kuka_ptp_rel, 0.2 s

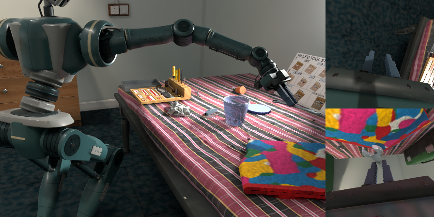R joints 113 63 118 38 0 35 59, 101 -935 239, -39 -64 -66, 85 -52 -1, 14. L joints 56 69 -58 118 65 -81 85, 459 313 182, 34 0 -94, 60 -77 22, 28. Torso joints 201. Base. Camera -981 -823 575, 89 31 -34, 33 -95 0

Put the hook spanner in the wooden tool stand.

R: PTP_REL {A1 -0.35, A2 0.17, A3 0.31, A4 -0.39, A5 -0.03, A6 0.20, A7 0.05}
R: GRIP(0.1)
L: PTP_REL {A1 0.05, A2 -0.12, A3 -0.02, A4 -0.05, A5 -0.04, A6 -0.11, A7 0.02}
SET_base({forward 25.8, left 27.9, turn_left -4.00})
